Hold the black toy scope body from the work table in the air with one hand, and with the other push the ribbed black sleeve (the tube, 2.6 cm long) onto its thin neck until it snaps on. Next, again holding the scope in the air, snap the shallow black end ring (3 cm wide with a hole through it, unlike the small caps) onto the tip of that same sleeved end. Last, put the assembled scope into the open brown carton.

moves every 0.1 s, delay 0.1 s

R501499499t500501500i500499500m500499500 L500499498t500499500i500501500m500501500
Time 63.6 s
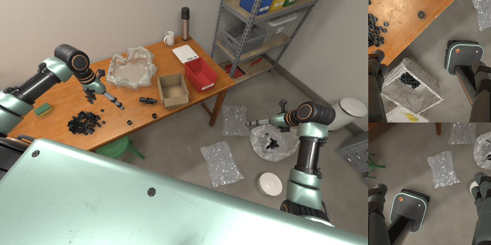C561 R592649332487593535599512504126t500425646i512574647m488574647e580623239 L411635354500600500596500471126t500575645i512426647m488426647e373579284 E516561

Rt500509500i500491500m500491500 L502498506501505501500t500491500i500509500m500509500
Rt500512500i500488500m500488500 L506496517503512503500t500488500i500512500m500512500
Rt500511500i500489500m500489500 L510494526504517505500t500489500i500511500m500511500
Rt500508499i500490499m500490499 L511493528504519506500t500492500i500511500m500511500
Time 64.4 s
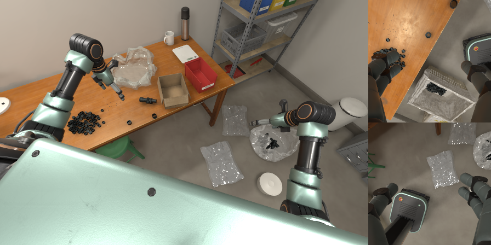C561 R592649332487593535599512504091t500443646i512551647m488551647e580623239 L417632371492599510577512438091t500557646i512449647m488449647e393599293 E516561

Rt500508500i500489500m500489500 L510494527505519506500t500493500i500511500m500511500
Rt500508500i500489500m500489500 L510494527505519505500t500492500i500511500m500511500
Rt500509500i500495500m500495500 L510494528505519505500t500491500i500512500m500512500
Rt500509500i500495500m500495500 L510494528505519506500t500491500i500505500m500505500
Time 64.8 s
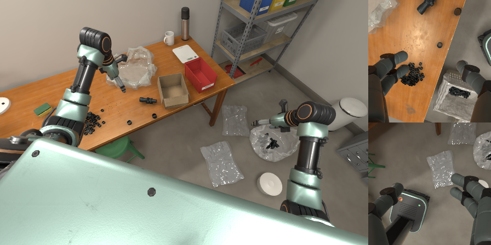C561 R592649332487593535599512504067t500453646i512537647m488537647e580623239 L421630384488597520554523419067t500547646i512463647m488463647e407604302 E516561

Rt500509500 L510494528504519506500t500491500i500505500m500505500
Rt500499500 L509494527504519505500t500491500
Rt500509498i500490498m500490498 L509494527505519505500t500497499i500505499m500505499
Rt500504500i500500499m500500499 L509494527505519506500t500484497i500515497m500515497
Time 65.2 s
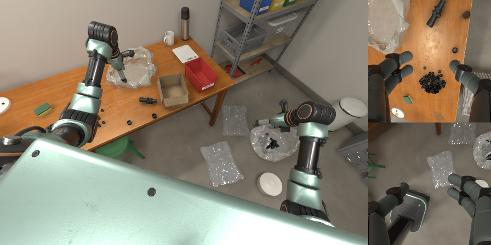C561 R592649332487593535599512504059t500459646i512535647m488535647e580623239 L424628395488595527532530410054t500538646i512467647m488467647e415604307 E516561

Rt500512498i500493499m500493499 L509494528505519506500t500496499i500502499m500502499
Rt500500501i500504501m500504501 L509494528505519505500t500483496i500509498m500509498
L509494527505519505500t500503501i500493501m500493501
Rt500496501i500505501m500505501 L509494527505519505500
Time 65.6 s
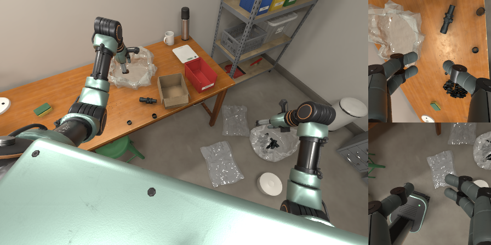C561 R592649332487593535599512504047t500467645i512531646m488531646e580623239 L428626407489592537504537407033t500526643i512476645m488476645e421602312 E516561

L507495520504514504500
L504496509502507502500
L501498501
hold
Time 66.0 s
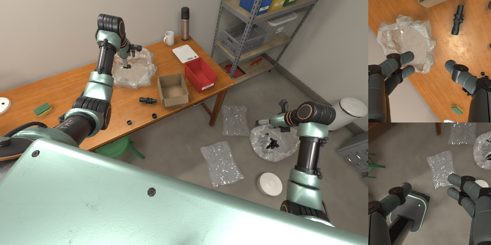C561 R592649332487593535599512504054t500464646i512535647m488535647e580623239 L431625414492591542487540409046t500532645i512469646m488469646e425599315 E516561

hold
hold
hold
R500499498 L500498497
hold
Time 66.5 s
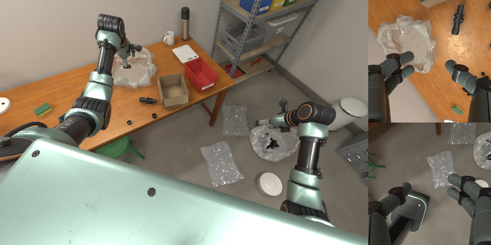C561 R592649332487593535599512504054t500464646i512535647m488535647e580623239 L431625414491590542487541410046t500532645i512469646m488469646e425599316 E516561

hold
hold
hold
R500501499 L500501499
R500505499e500506502 L500505499e502505502
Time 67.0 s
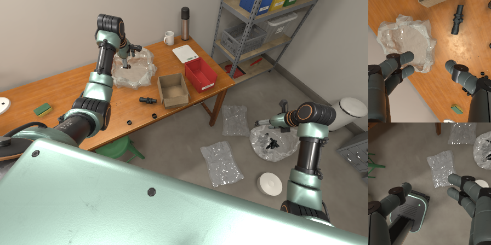C561 R592649332487593535599512504054t500464646i512535647m488535647e580623238 L431625414491590542487541409046t500532645i512469646m488469646e425599315 E516561

R500510499e500512502 L500510499e502511502
R500515499e500517502 L500514499e502516502
R500518499e500519501 L500517499e501518501
R500522499e500521501 L500522498e501521500
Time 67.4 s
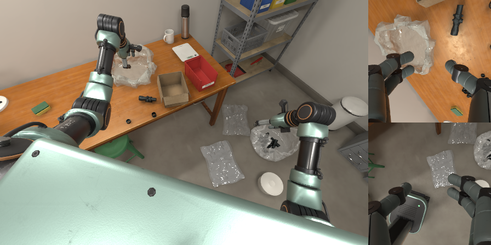C561 R592649332487593535599512504054t500464646i512535647m488535647e580622239 L431625414491590542487541409046t500532645i512469646m488469646e425598315 E516561

R500526498e499523500 L500526498e501523500
R500526498e499523500 L500526499e502523500
R500523499e499522501 L500523499e502522501
R500521499e500522502 L500521498e501521501
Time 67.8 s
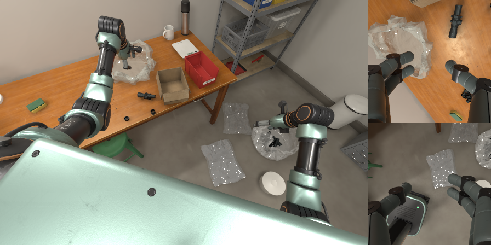C561 R592651332487593535599512504054t500464646i512535647m488535647e580622238 L431626414492590542488541410046t500532645i512469646m488469646e425599315 E516561

R500521499e500522502 L500520498e501521501
R500521499e500521501 L500520499e501521501
R500520499e500521502 L500519499e502520502
R500520499e500521501 L500520499e502521501
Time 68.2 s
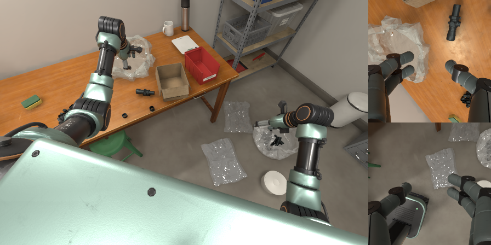C561 R592651332487593535599512504054t500464646i512535647m488535647e580622238 L431626414491590542487541410046t500532645i512469646m488469646e425599315 E516561

R500520499e500521502 L500520498e501521501
R500522499e500522501 L500521498e501522501
R500521499e500522501 L500520499e501521501
R500522499e500522501 L500522499e502522501
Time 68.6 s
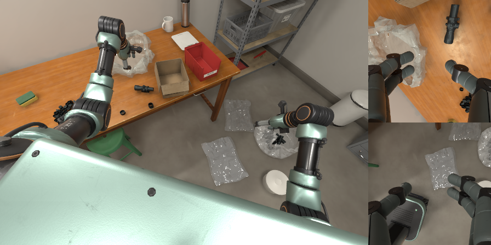C561 R591651332487593535599512504054t500464646i512535647m488535647e580622238 L431626414491590542487541410046t500532645i512469646m488469646e425599315 E516561

R500521499e500522501 L500521499e502521501
R500521499e500522501 L500521499e501521501
R500520499e500522501 L500520499e501521501
R500521499e500522501 L500521498e501522501
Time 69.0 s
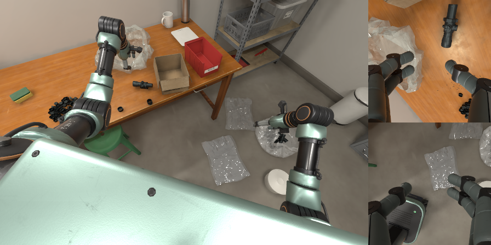C561 R591651332487593535599512504054t500464646i512535647m488535647e579622238 L431627414492590542487541409046t500532645i512469646m488469646e425599315 E516561

R500520499e500521502 L500519498e501521501
R500520499e500521501 L500519499e501520501
R500520499e500521501 L500520499e502520501
R500521499e500521501 L500521499e502521501
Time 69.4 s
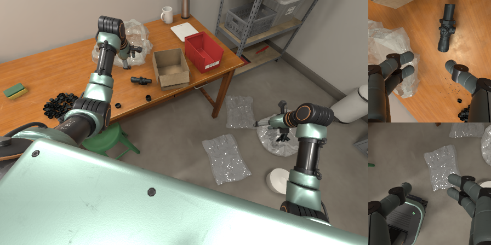C561 R591651332487593535599512504054t500464646i512535647m488535647e579622238 L431626414491590542488541410046t500532645i512469646m488469646e425599315 E516561

R500520499e500521501 L500520499e501521501
R500520499e500521501 L500519499e501520501
R500521499e500521501 L500520499e501521501
R500521499e500521501 L500520499e501521501
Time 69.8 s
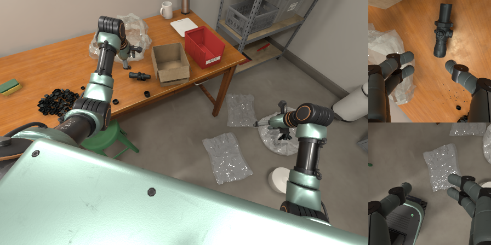C561 R591651332487593535599512504054t500464646i512535647m488535647e579622238 L431626414492590542487541409046t500532645i512469646m488469646e425599315 E516561

R500520499e500521501 L500520499e501521501
R500519499e500521502 L500519499e501521501
R500516499e501521502 L500516499e501520502
R500513499e502519503 L500512499e501517503
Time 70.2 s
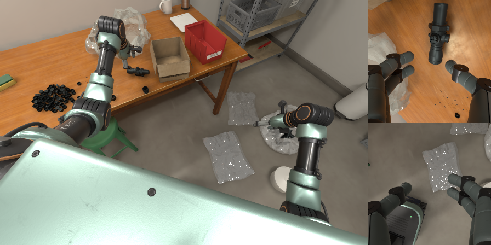C561 R591650332487593535599512504054t500464646i512535647m488535647e579622238 L431626414491590542487541409046t500532645i512469646m488469646e425599315 E516561

R500508499e501512502 L500508499e501512502
R501503499
R501500499
R500500499
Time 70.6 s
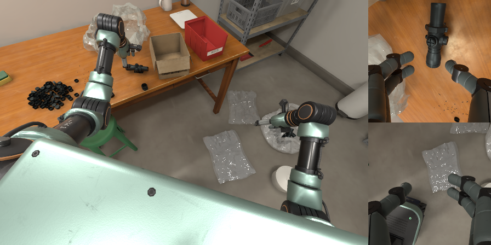C561 R592649332487593535599512504054t500464646i512535647m488535647e580623239 L431624414491590542487541410046t500532645i512469646m488469646e425599316 E516561

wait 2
E500499
E506486
E517460
E528433
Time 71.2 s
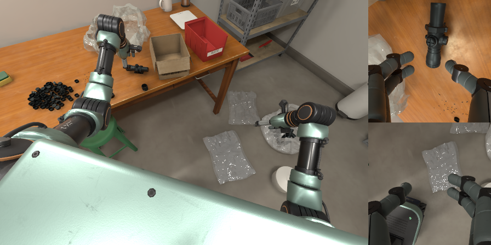C560 R592649331487593535599512503054t500464646i512535647m488535647e580623238 L431625414492590542487541410046t500532645i512469646m488469646e425599316 E516560

E534421
E529431
hold
hold
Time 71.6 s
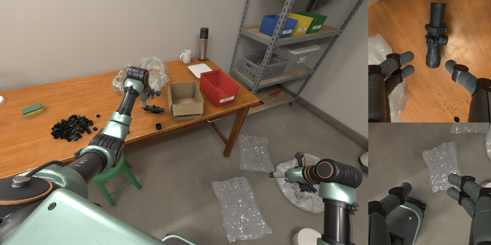C544 R603654315492593537599512492054t500464646i512535647m488535647e580628224 L453630417497590543477541412046t500532645i512469646m488469646e435604320 E523544

hold
hold
hold
hold
hold
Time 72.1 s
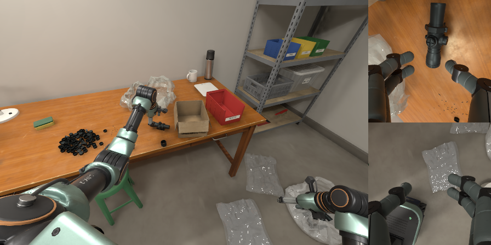C540 R605655311493593537599512489054t500464646i512535647m488535647e579629221 L458631417498590543474541412046t500532645i512469646m488469646e438606321 E525540

L499516503
L499532507
L499535507
L499526507
L500516504
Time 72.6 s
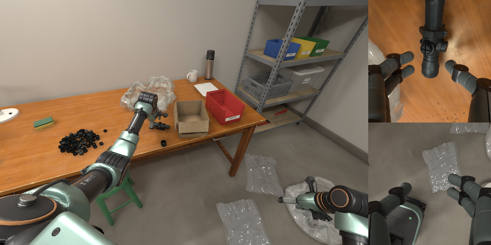C540 R605655311493593537599512489054t500464646i512535647m488535647e579629221 L458641420498591542474540412047t500532645i512469646m488469646e439607320 E525540

L500509502
L500504500
hold
hold
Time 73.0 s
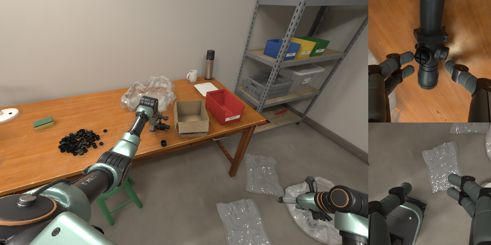C540 R605655311493593537599512489054t500464646i512535647m488535647e579629221 L458646421498590543474541412047t500532645i512469646m488469646e440607320 E525540

hold
Lt500496500i500503500m500503500
Lt500495500i500504500m500504500
hold
Lt500495500i500504500m500504500
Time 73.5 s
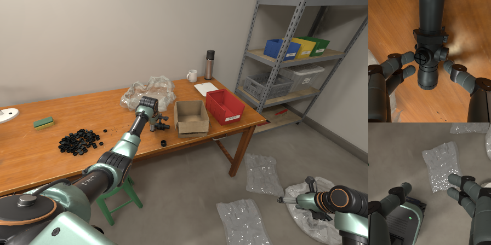C540 R605655311493593537599512489054t500464646i512535647m488535647e579629221 L458647421498590543474541412040t500529645i512472646m488472646e440607320 E525540

Lt500495500i500504500m500504500
Lt500495500i500504500m500504500
Lt500495500i500504500m500504500
Lt500495500i500504500m500504500
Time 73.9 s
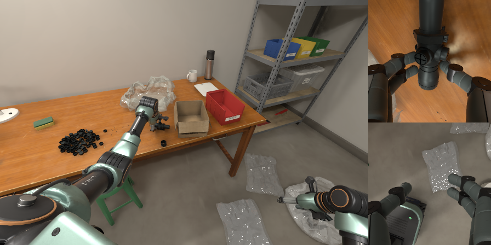C540 R605655311493593537599512489054t500464646i512535647m488535647e579629221 L458647421498590543474541412031t500523645i512476646m488476646e440607320 E525540

Lt500495500i500504500m500504500
Lt500499500i500500501m500500501
Lt500486495i500510497m500510497
Lt500473487i500521492m500521492
Lt500465479i500529487m500529487
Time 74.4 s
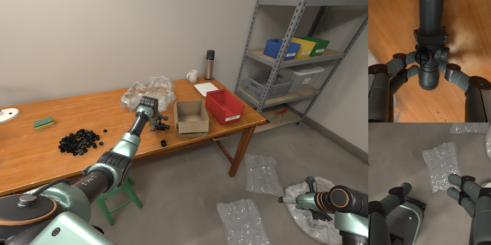C540 R605655311493593537599512489054t500464646i512535647m488535647e579629221 L458646421498590543474541412025t500520645i512478647m488478646e440607320 E525540

hold
Li500529487m500529487
Lt500467481
hold
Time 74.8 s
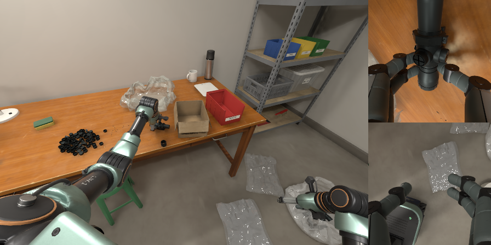C540 R605655311493593537599512489054t500464646i512535647m488535647e579629221 L458647421498590543474541412023t500518644i512478646m488478646e440607320 E525540

Rt500499500i500501500m500501500 L500496499
L500483497
L500467495500500499500
L499453490501498497500
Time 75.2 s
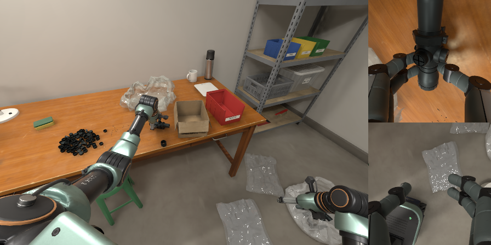C540 R605656311493593537599512489055t500463646i512535647m488535647e579629221 L458642421498590543474541412023t500518644i512478646m488478646e440606320 E525540

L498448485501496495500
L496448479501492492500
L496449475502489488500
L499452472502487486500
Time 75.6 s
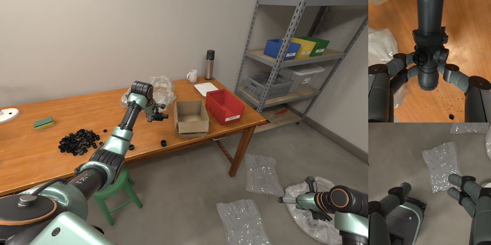C540 R605656311493593537599512489055t500463646i512535647m488535647e579629221 L457622414502590544484544412023t500518644i512478646m488478646e434605321 E525540

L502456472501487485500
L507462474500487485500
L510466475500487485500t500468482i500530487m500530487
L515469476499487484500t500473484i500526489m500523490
